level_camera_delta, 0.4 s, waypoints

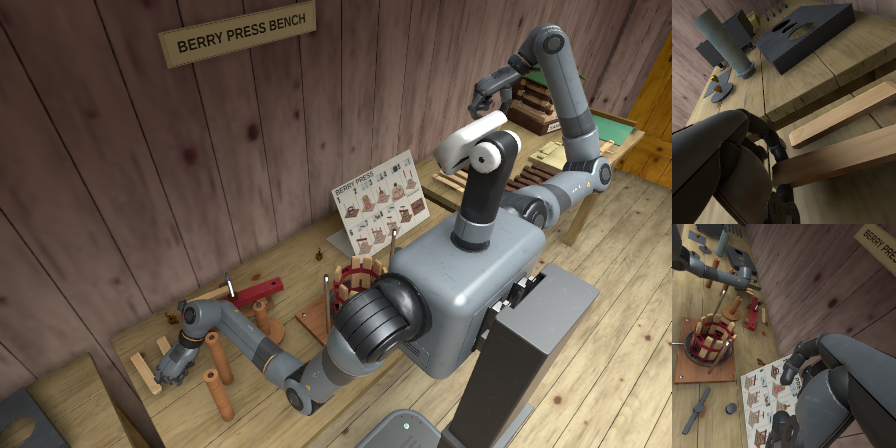R 401 496 1003, 0 100 1, -100 0 -5, 16, tips 17 24 107, 26 69 109, 6 44 75, -13 41 67. L -446 1023 550, -7 100 5, 62 1 79, 10, tips 17 -27 108, 25 -63 109, 6 -44 65, -13 -41 57. Base. Camera 1057, -1 66 75, 100 1 0

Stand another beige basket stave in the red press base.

R500500500500500500501t500500500i500500500m500500500r500500499 L511400506477535488490t503486494i499515492m500499499r500498499 B500500500
